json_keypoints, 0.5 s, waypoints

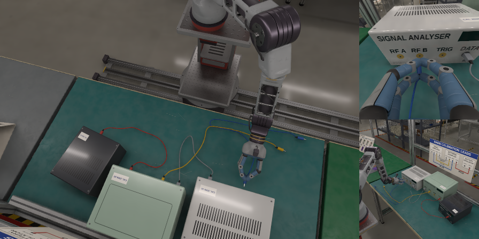R 810 342 74, 86 2 -51, 1 -100 -1, 0, tips 18 -2 146, 18 7 147, -18 8 146, -18 -8 146. Base. Camera 1059 192 1092, -37 -17 -91, -31 95 -6
{"arm": {"points": [706.7, 339.6, 134.7, 810.1, 351.5, 74.0, 810.3, 331.5, 73.8], "thumb": [18.4, -1.6, 146.0], "index": [18.4, 6.9, 147.5], "middle": [-18.4, 7.7, 146.2], "ring": [-18.4, -7.7, 146.4]}, "base": [0.0, 0.0, 0.000]}

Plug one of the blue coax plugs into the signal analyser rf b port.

{"arm": {"points": [717.4, 338.0, 133.4, 820.8, 349.9, 72.8, 821.0, 329.9, 72.6], "thumb": [18.4, 32.0, 119.3], "index": [18.4, -42.3, 104.4], "middle": [-18.4, -38.2, 107.2], "ring": [-18.4, 38.3, 107.4]}, "base": [0.0, 0.1, 0.000]}
